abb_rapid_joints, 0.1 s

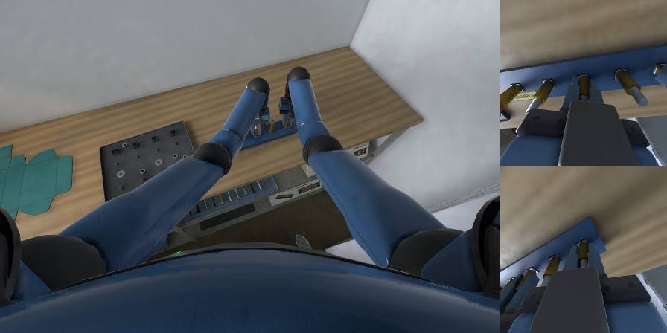R joints -4 49 44 0 -93 3, 693 -178 56, -1 0 -100, 0 -100 0, 20. L joints -24 49 43 0 -92 24, 642 -37 55, -1 0 -100, 0 -100 0, 20. Torso joints 649. Base. Camera 95 -1 756, 47 -1 -88, -2 -100 0
T_ROB_R: MoveAbsJ [-3.5,48.6,44.4,-0.1,-93.2,3.4], vmax, fine, tool0;
T_ROB_R: g_MoveTo 20.1;
T_ROB_L: MoveAbsJ [-24.2,49.2,42.9,0.0,-92.4,24.3], vmax, fine, tool0;
T_ROB_L: g_MoveTo 19.8;
Set_torso [649.1];
Set_base [0.0,0.0,0.0];

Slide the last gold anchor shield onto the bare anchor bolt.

T_ROB_R: MoveAbsJ [-3.5,48.6,43.8,-0.1,-92.7,3.3], vmax, fine, tool0;
T_ROB_R: g_MoveTo 0.1;
T_ROB_L: MoveAbsJ [-24.2,49.1,42.7,-0.1,-91.9,24.3], vmax, fine, tool0;
T_ROB_L: g_MoveTo 0.1;
Set_base [-0.1,0.0,0.0];
